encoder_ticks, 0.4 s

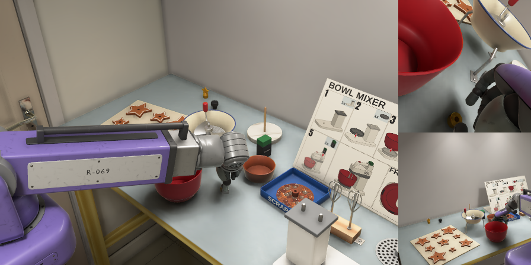R joints 24 77 37 38 -68 -84, 575 -112 877, 1 0 -100, 68 74 0, 11, tips 18 26 104, 18 69 105, 6 36 87, -9 32 78, -19 32 70. Torso joints 698. Base. Camera -107 -759 1683, 57 61 -56, 71 -71 -5
2321,2919,37,2483,1275,1096,11,18,26,104,18,69,105,6,36,87,-9,32,78,-19,32,70,698,0,0,2048

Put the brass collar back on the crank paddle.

2322,2910,39,2484,1282,1090,11,18,26,104,17,68,105,6,37,87,-9,31,78,-18,32,70,698,0,0,2048
